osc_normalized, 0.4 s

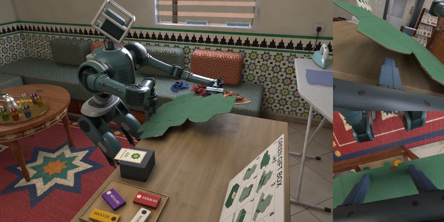R 273 -25 -13, 0 1 -100, 1 100 1, 80. L 597 156 60, 4 -100 -8, -100 -4 1, 0. Base. Camera 892 -1221 725, -35 81 -47, 92 39 -2

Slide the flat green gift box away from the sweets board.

[-0.017, 0.000, 0.170, -0.005, -0.118, -0.013, -0.45, 0.006, -0.313, -0.004, -0.002, 0.001, -0.056, 0.99, 0.000, 0.000, 0.000]
